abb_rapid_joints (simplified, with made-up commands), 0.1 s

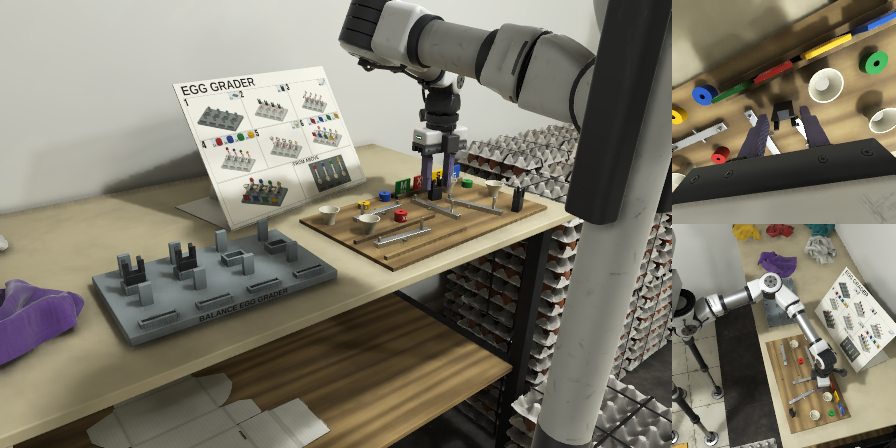R joints -27 100 109 89 79 71 -63, 780 -143 49, -1 0 -100, 7 -100 0, 44. Torso joints 650. Base. Camera -153 518 423, 84 -38 -39, -41 -91 1
MoveAbsJ [-27.0,100.0,109.2,89.0,78.8,71.3,-62.7], v10, fine, tool0;
g_MoveTo 43.7;
Set_torso [650.0];
Set_base [0.0,0.0,0.0];

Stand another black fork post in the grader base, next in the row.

MoveAbsJ [-26.9,99.6,109.6,88.9,79.2,70.9,-62.8], v50, fine, tool0;
